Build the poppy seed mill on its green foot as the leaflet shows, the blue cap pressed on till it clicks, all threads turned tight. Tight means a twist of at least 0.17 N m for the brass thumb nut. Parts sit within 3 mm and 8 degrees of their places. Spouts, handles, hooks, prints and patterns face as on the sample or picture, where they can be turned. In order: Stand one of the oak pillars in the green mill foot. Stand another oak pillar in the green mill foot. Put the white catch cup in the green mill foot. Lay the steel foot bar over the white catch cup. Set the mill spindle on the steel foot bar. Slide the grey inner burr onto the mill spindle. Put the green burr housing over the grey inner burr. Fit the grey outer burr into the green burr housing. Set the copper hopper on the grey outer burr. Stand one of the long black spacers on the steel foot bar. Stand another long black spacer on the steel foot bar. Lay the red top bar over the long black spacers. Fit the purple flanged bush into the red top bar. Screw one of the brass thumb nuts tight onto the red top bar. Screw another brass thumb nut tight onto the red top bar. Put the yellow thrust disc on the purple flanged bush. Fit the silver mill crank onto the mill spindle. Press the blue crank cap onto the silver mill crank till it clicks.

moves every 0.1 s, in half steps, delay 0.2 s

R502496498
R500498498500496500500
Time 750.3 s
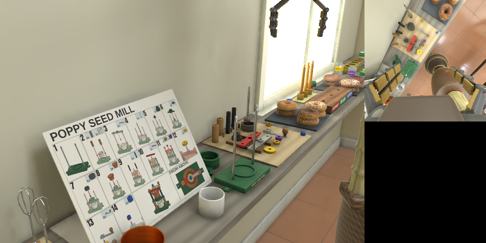C521 R589535531500600501600500495132e637447439

R496500500502492500500
R490506503502484500500
R483510509502474500500
R477514513504466500500
R475514517504462502500
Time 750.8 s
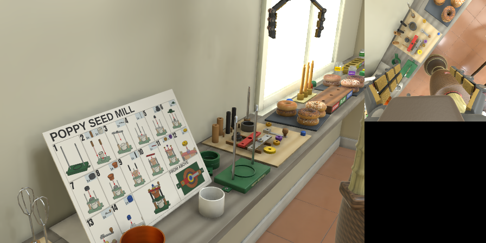C521 R587536532500600501600500506132e636447441

R475514515504462502500
R475514515504462502500
R473514512506462502500
R473514512504462502500
R473514514504462502500
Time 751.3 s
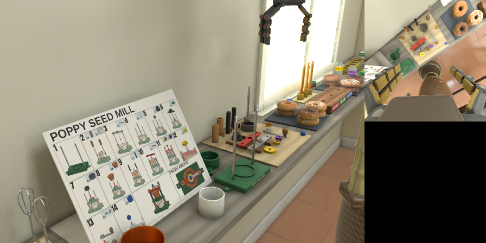C521 R579541537498600504592500539132e632448445

R475514515504462504500
R475516515504462504500
R475514515504462504500
R475514513504464504500
R479510511504470504500
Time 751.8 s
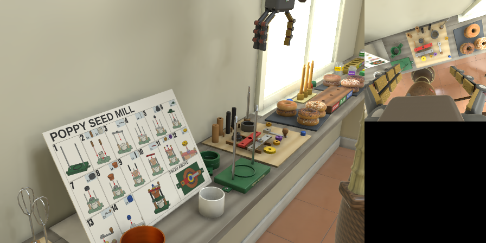C521 R571546541494600506571500570132e629450450

R488508505502480502500
hold
hold
hold
hold
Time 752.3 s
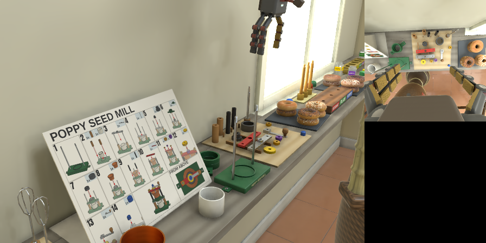C521 R569547543492600506562500578132e628451452

R502496498
R502494496
hold
R504494496
hold
hold
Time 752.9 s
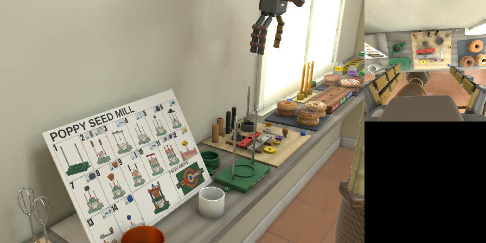C521 R569547543492600506563500578132e628451452

hold
R500494498500496500460
R496492498500490498460
R486500499498476496460
R476514501496462494500
R466532504494448492460
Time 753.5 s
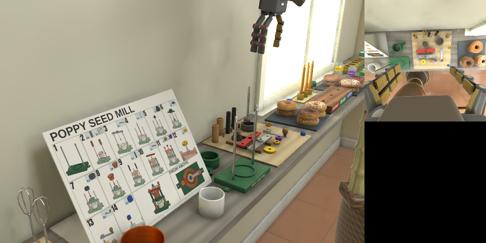C521 R568546543493600506559500581132e627451453

R460542506495442490460
R458544505497438488460
R460544506499438488460
R462542504501438488460
R462544504503438490460
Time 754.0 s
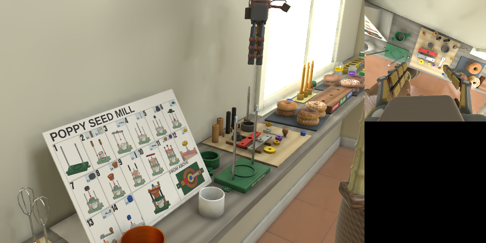C521 R558556545501600500514500599094e616457464

R460542506503438490460
R460544506503438488500
R459544508507438488500
R460544506507438490500
R460542506508438492500
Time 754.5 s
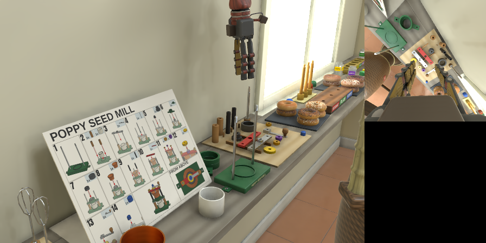C521 R548568547511599505460500592048e604464469

R462544506508438492500
R460550506510438493500
R459558508510438495500
R459576508510440497500
R464594506510444497500
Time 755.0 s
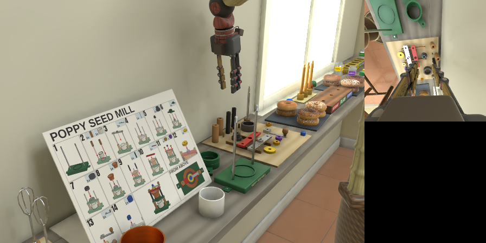C521 R535582549513597520415500553040e596469470

R472596502510458499500
R482580501508472500500
R494546500504486500500
hold
hold
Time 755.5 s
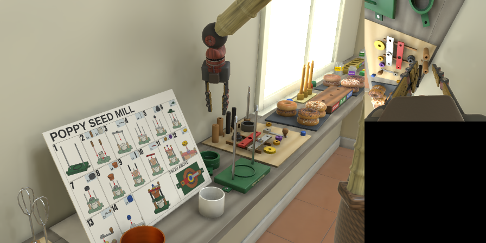C521 R529603551507595529403500523040e589477473

hold
hold
R500510498
R500526498500502502500
R502550498
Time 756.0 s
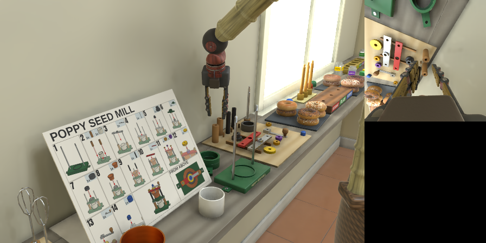C521 R529604551507595530402500522040e589477473

R500560500
R502556498
R500540498500500502479
R502520496
R504506496
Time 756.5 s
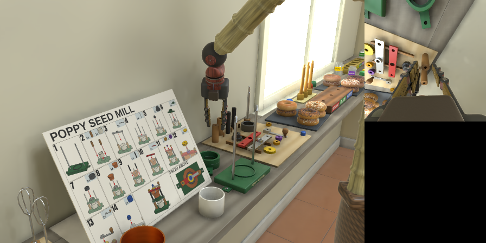C521 R528618551506595529403500523040e585483477

hold
R502498498
hold
hold
hold
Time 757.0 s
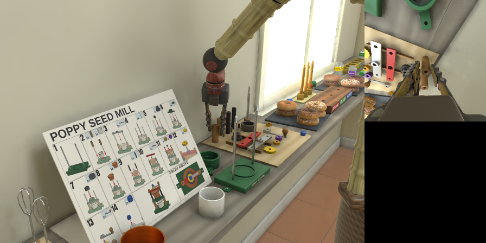C521 R528619551506596529403499523025e584484478

hold
R502496496500500500493
R502496496500500500504
hold
hold
R502484498
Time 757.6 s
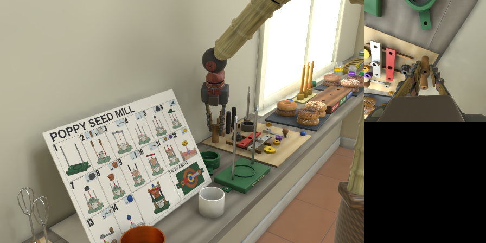C521 R528619551506596529403499523024e584484477

R502464498
R507432490
R511406481
R520394461
R529396444
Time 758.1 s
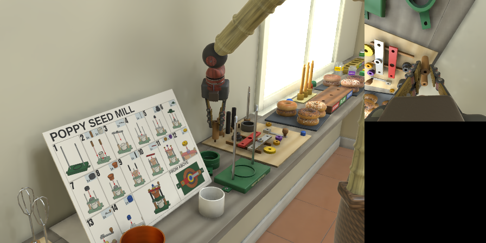C521 R529608549506595529403499523024e589477473

R536408430
R539418426
R541426424
R541428424
R541426424
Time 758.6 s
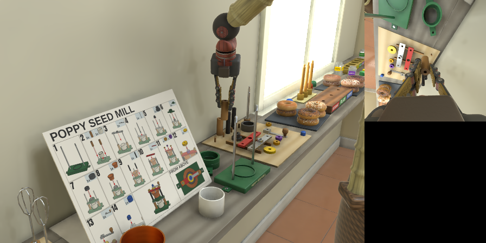C521 R536587535505595530403498523024e603462458

R541426422
R541426422
R541426422
R539426422
R539434426
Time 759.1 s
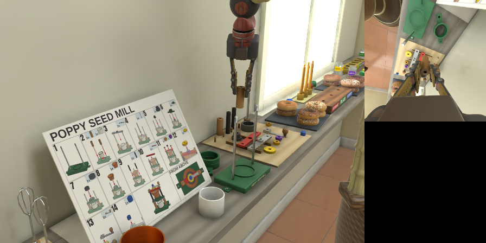C521 R547568514505595530403498523024e620452441

R532452440
R525472455
R514488475
hold
hold
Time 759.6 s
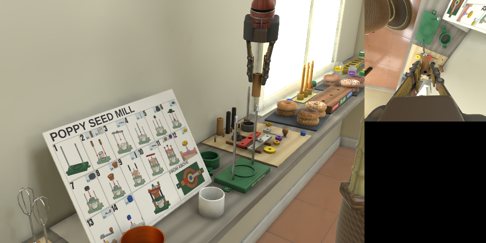C521 R554558501506595529403499523024e632448432

R502496498
hold
hold
hold
R502496496
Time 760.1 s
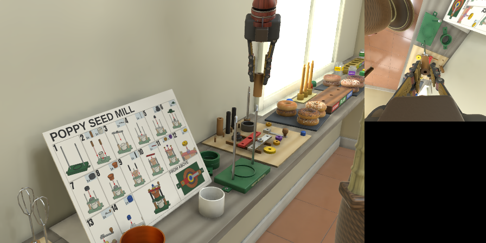C521 R554558501506596529403499523024e632448432

hold
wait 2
R502504496
R502512496
R502524496
R502528498500500502500
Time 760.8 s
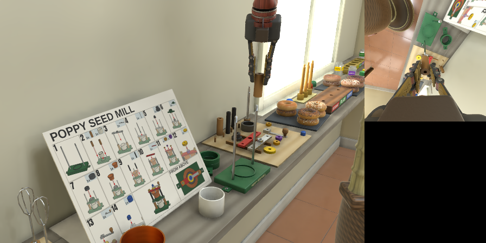C521 R554559500506596529403499523024e632448432

R502526498
R502518498
R502512496
R502508496
hold
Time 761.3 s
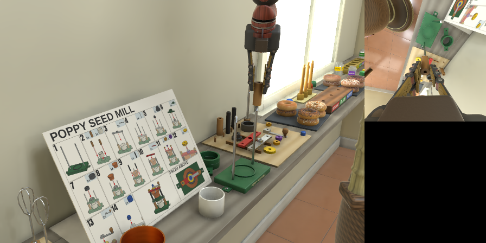C521 R554566500505596529403499523024e630449434

R502498498
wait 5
R500498498
hold
hold
R502496498
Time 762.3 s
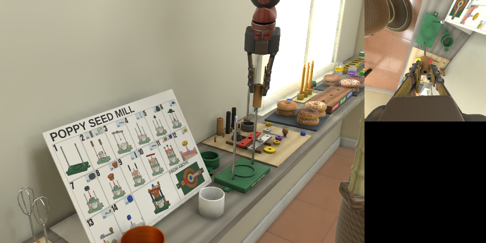C521 R554566500505596529403499523024e629449434

hold
R502502498
R502516498
R502540498
R502566498
R502582498
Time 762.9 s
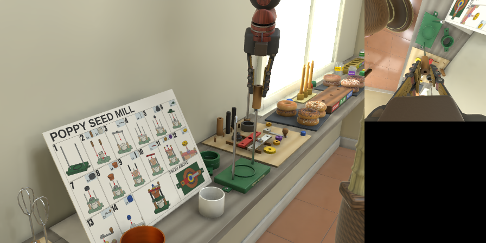C521 R554570501505596529403499523024e628450435

R502590496
R502588496502500500500
R504588496
R502588498500500500500
R502590498
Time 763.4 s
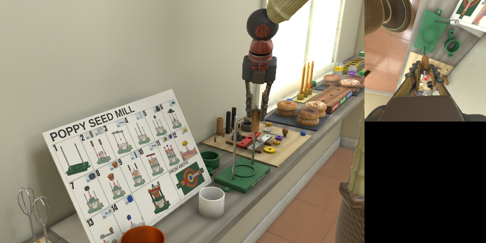C521 R554593501506595529403499523024e616455442

R502584498
R502572496
R502554496
R502534496
R504516498
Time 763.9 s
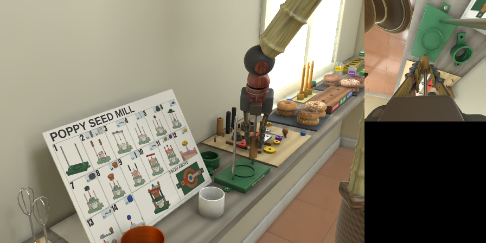C521 R554613500506596529403499523024e604464449

R502502498
hold
hold
R502500498500500498510
hold
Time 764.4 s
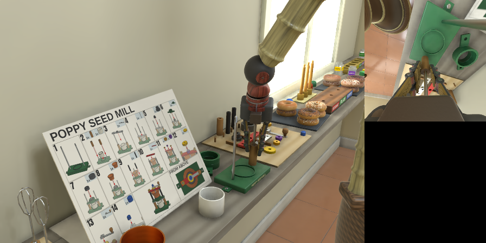C521 R554616500506596529403499523024e603465449

hold
hold
hold
hold
R502488496
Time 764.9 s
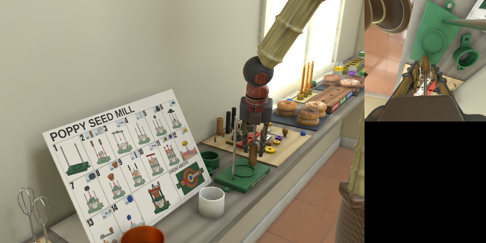C521 R554617501507595529403500523034e602465449

R502476498
R502450498
R502420498
R502398498
R502388498
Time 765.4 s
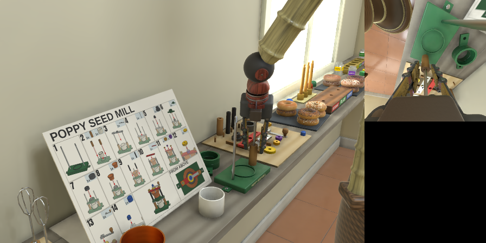C521 R554610501507595529403500523034e608461446

R502384498
R500384498
R500388504498504500500
R497396514494510502500
R492412534490522503500
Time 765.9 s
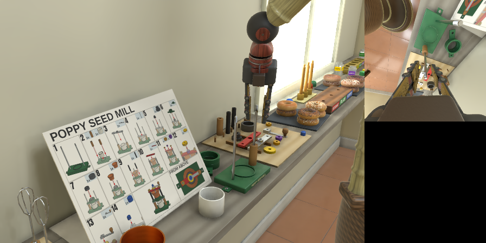C521 R554582500506595529403499523034e623452438

R485432557484538505500
R479462575482550507500
R477490583479556509500
R479520585481558513500
R481544583483558517500
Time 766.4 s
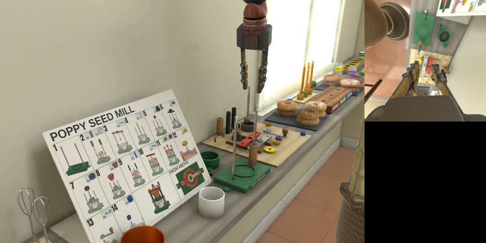C521 R550566513508598515413499550034e618452446

R481558583485558519500
R479564583487556519500
R477566585489556521500
R479566585491558521500
R479566585495558524500
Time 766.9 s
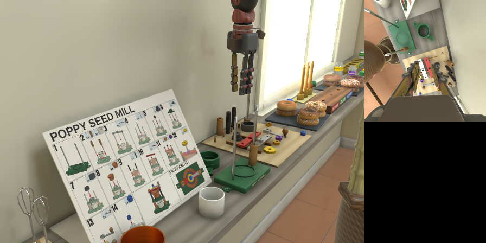C521 R544580537495600497452500588034e608463468

R479566585497558524500
R477566585498558526500
R477566587500558526500
R481564575503552522500
R486560559505542516500
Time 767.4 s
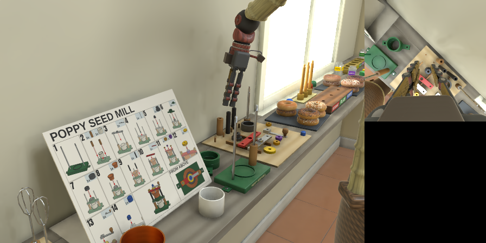C521 R537598560473596500501501600034e605475485

R490542537505526512500
R497518516504512506500
hold
hold
hold
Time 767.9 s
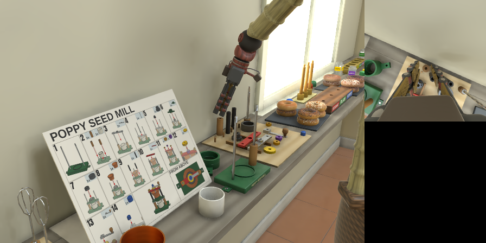C521 R535607569466594507522500598034e604480490

R500506498
R500514500
R500528500502502500500
R502534500
R502532496
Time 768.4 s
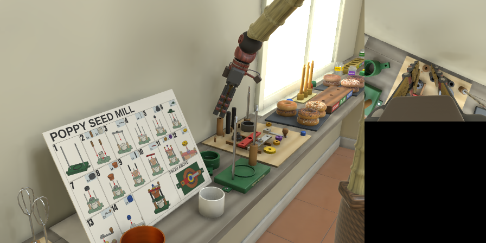C521 R535610569466594508522500598034e603482492

R502522498500500500485
R502512498
R502506498
hold
hold
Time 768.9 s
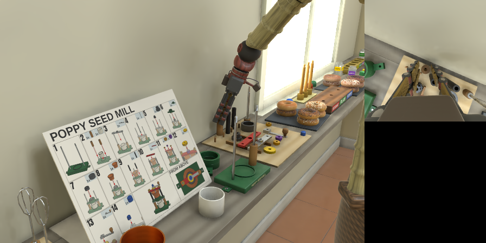C521 R535617569466594508522500597034e602485494

hold
hold
R502496498500500500493
hold
hold
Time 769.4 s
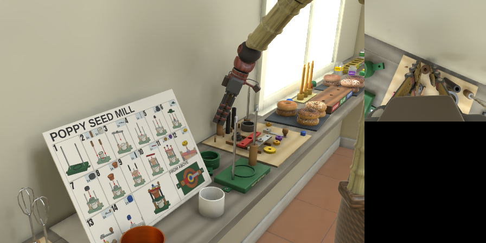C521 R535617569466594508522500597024e601485494

R502486498
R502474496
R503454490502498500500
R501440476500496500500
R501428450500490500500
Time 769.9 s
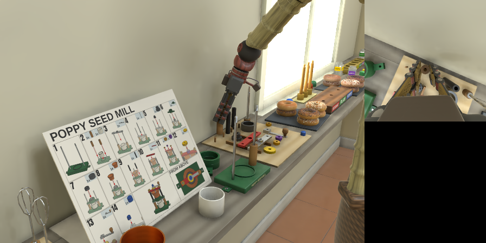C521 R535614569466594508522499597024e602483492

R503424424500486500500
R502428404500482500500
R502432394498480498500
R503436392498480498500
R502436394498480500500
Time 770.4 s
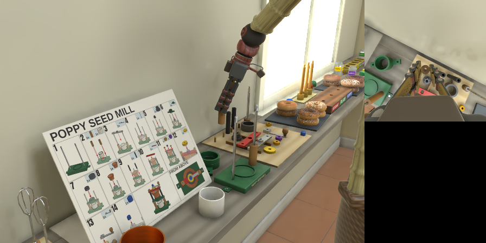C521 R535597553465594506512498599024e608469476

R502436394498480500500
R503434392498478500500
R501434390498478500500
R503434390498478500500
R503436392498478500500
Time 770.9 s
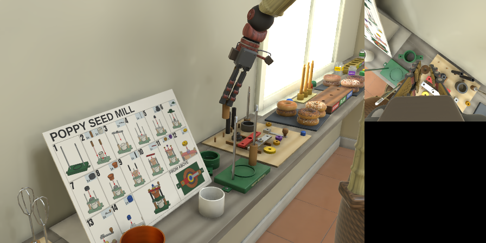C521 R535582526465594500495498600024e617457457

R503434392498478500500
R501436392498480500500
R503436392498480500500
R503436392498480500500
R502440396498480500500
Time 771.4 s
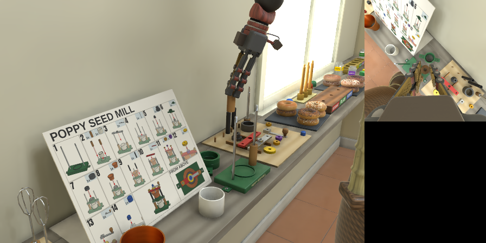C521 R535565497466594494476498597024e628450439

R501456412498482500500
R500476434498486500500
R500490464
R501496486
hold
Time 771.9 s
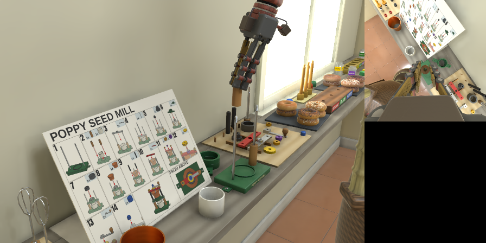C521 R536556478467594489464498593024e637448431

hold
hold
R502502494498500500500
R500510496
R500522496498500498500
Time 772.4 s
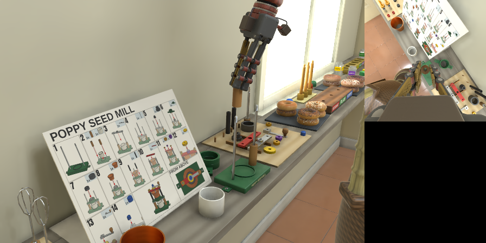C521 R536556477467594488463499593024e637448431

R500528498498498498500
R502524496
R502518498
R504510496
R502508496
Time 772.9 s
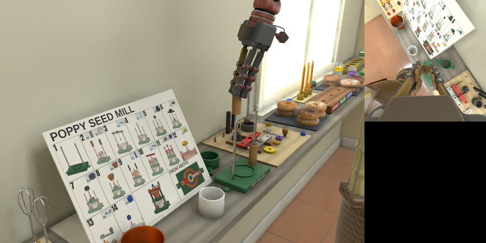C521 R535562477469594486463501593024e633449433

hold
R502500498
hold
hold
hold
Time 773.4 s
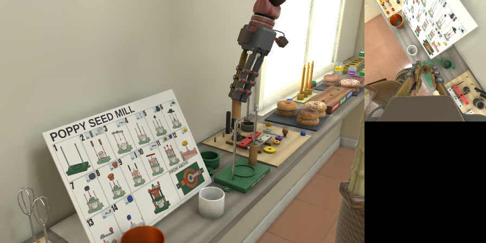C521 R535564477468594486463501593024e633449433

R502510496
R502528496
R502556498
R502576498e460510530
R502588498e452516535
R502588498e452520535
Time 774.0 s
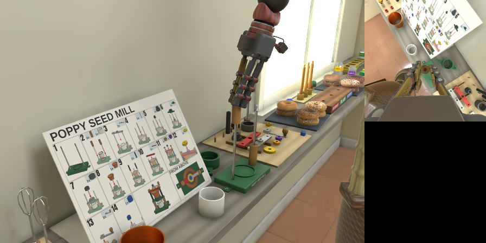C521 R535572477469594486462501593024e628451437

R504590496e450526535
R504590496e448528537
R502590496
R502588498500502500500
R502578498
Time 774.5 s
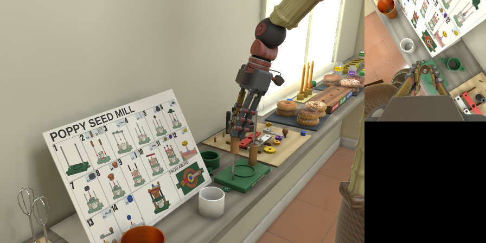C521 R535596477469594486463501593024e616457445

R504566498
R504544496
R502524498
R502508498
hold
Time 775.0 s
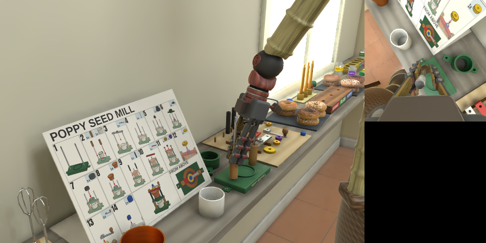C521 R535613477468594487463501593024e608464451

hold
R502498498500500500510
hold
hold
hold
hold
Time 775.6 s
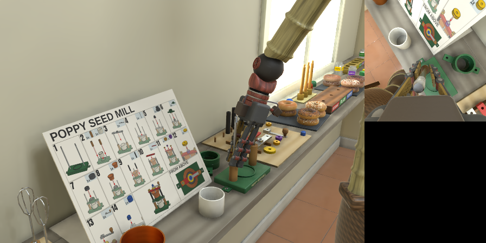C521 R535614477468594486463501593024e608464451

hold
hold
hold
R502490496
R502478498
R502454498
